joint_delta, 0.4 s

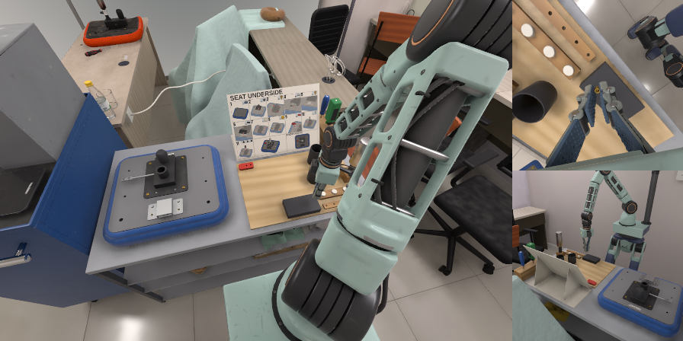R joints 48 36 19 125 -31 23 -66, 362 -203 98, 0 -1 -100, -89 46 -1, 9. Torso joints 393. Base. Camera -7 117 773, 61 -14 -78, -23 -97 0

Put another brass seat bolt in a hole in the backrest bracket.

R356462497561501473607491 B500500500
